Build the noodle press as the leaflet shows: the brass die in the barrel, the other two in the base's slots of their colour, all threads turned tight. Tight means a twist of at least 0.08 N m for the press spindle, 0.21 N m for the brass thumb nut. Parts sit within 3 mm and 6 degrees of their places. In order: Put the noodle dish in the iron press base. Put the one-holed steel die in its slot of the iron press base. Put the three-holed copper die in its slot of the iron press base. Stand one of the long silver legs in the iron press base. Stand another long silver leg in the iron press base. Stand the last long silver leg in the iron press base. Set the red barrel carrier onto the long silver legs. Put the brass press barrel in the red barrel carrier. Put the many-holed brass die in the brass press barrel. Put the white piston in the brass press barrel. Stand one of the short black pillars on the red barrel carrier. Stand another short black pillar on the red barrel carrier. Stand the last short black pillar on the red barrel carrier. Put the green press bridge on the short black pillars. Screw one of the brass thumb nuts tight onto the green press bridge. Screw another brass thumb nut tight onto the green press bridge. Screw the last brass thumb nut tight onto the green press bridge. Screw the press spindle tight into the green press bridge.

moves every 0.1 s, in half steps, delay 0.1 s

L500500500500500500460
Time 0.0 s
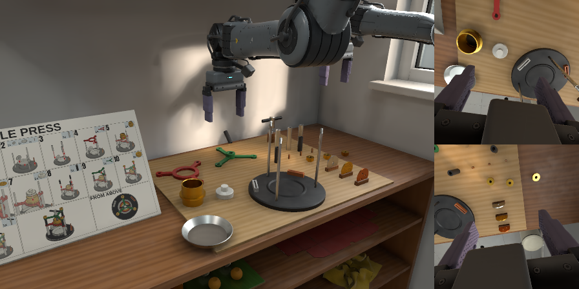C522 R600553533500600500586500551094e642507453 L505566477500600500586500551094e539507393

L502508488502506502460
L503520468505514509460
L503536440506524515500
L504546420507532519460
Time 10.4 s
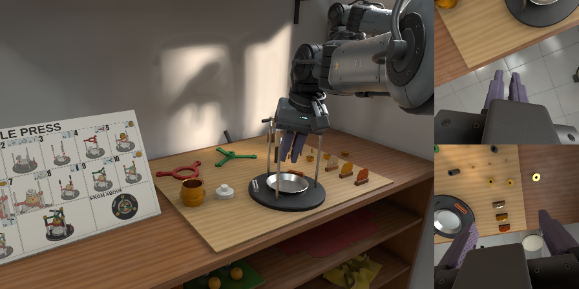C522 R600553533500600500586500551094e642507453 L537571415488597521599513498013e549507317

L438460403485448481500
L440464406484450483500
L445468410484452487500
L455474428487460492500e512502512
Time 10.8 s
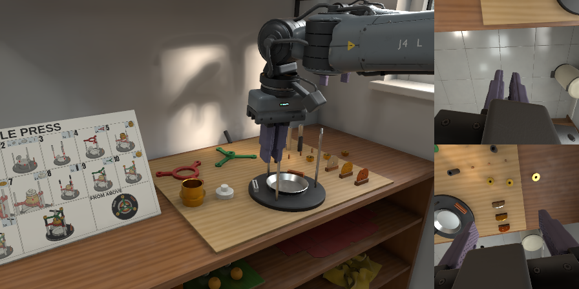C522 R600553533500600500586500551094e642507453 L524562395496600507594501535013e580503318

L468480448491472494500
L482490473492484497500
hold
hold
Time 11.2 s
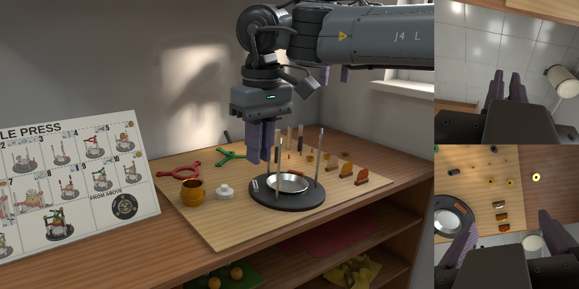C522 R600553533500600500586500551094e642507453 L518559385500600500586500551013e582503321

hold
hold
L500500500 B504502500
B514507500
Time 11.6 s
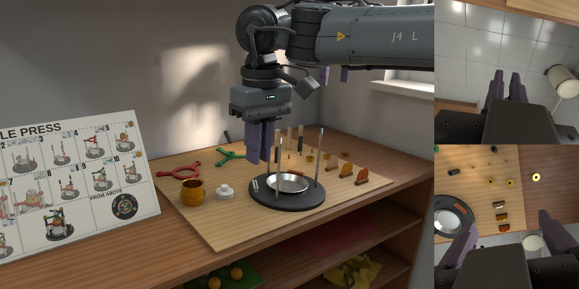C522 R600553533500600500586500551094e642507453 L518559385500600500586501551013e581503320

B527513500
B539519500
B547523500
B552526501
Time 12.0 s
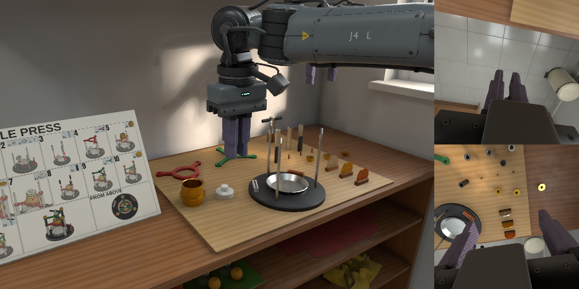C522 R585553543500600500586500551094e627507463 L504559394499600500586501551013e566503330

B553527501
B552526500
B547523500
B539519500
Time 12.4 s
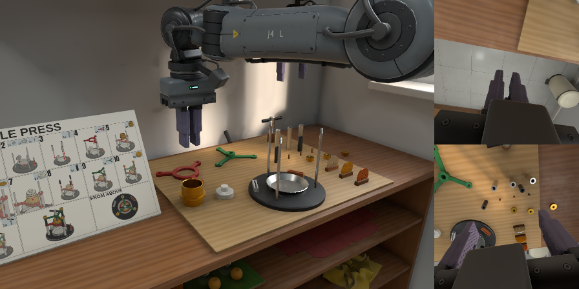C522 R565553555500600500586500551094e610507474 L484559407499600500586501551013e549503340

B529514500
B517508500
hold
hold
